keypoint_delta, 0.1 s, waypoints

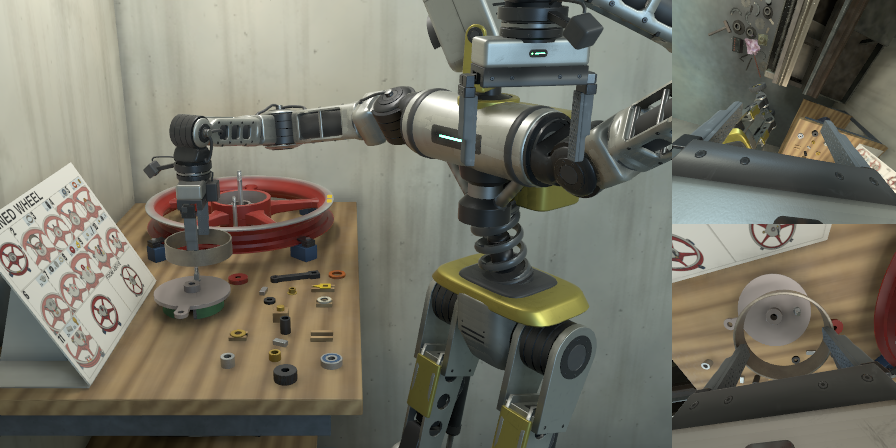R -272 477 1330, 0 100 0, 1 0 100, 103. L 200 183 777, 0 100 1, -99 0 -11, 110. Base. Camera 616, 0 32 95, 100 1 0

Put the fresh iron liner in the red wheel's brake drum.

R510480600500500493500500507 L500501500501500499501499498 B500500500
